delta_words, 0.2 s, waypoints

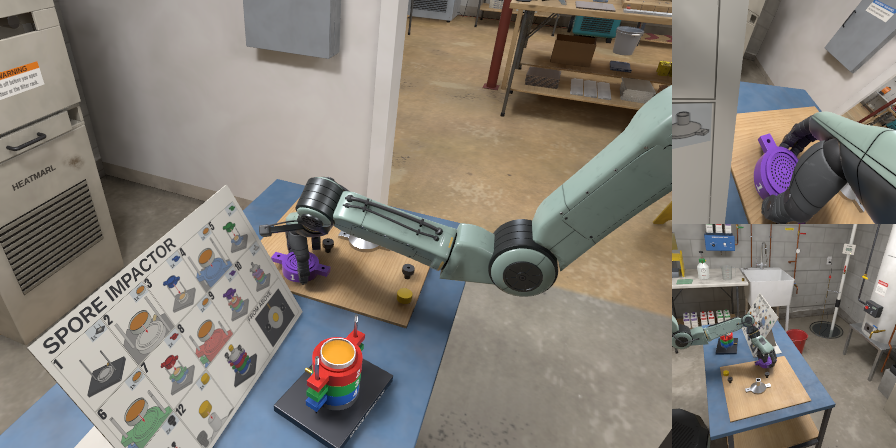R -58 679 832, 0 100 0, -20 0 98, 71, tips 20 11 149, 31 102 150, 8 102 150, -14 49 75. Base. Camera 1520, 2 57 82, 100 -3 0

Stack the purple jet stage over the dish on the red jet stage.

R right 10 up 32 near 11 ccw 3 close 15t501532495i499485499m500481496r500500497 B500500500
